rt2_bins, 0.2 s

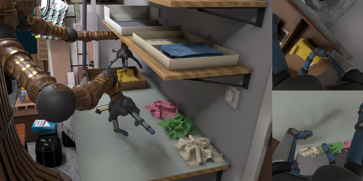R 599 -254 887, 37 0 -93, 76 57 30, 55, tips 0 -37 179, 146 0 157, 0 37 179, -145 0 159. L 730 650 861, 0 -3 -100, -5 100 -3, 0, tips 0 -2 175, 140 0 160, 0 -21 175, -140 0 161. Camera 379 -1275 1552, 21 89 -41, 98 -22 3

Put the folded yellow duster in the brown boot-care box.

0 128 128 128 128 128 128 184 128 128 128 128 128 128 128 128 128 128 128 128 127 131 126 131 128 128 255 128 128 128 128 128 128 128 128 128 128 128 128
